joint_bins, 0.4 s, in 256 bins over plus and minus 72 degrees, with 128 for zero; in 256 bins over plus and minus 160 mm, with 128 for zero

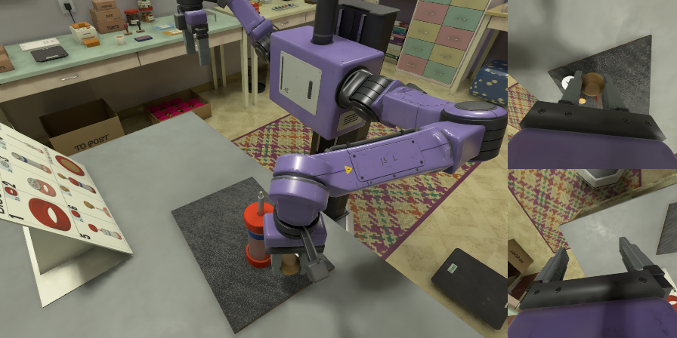R joints 154 39 60 104 99 118 -165, 397 -150 259, 0 0 -100, 0 100 0, 94. L joints 139 68 42 89 -39 -109 -72, 502 460 79, 1 0 -100, 87 -49 1, 38. Torso joints 584. Base. Camera 699 669 561, -39 -65 -66, -85 52 -1

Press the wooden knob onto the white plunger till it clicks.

128 128 128 128 128 128 128 255 138 117 130 114 151 105 137 2 128 128 128 128
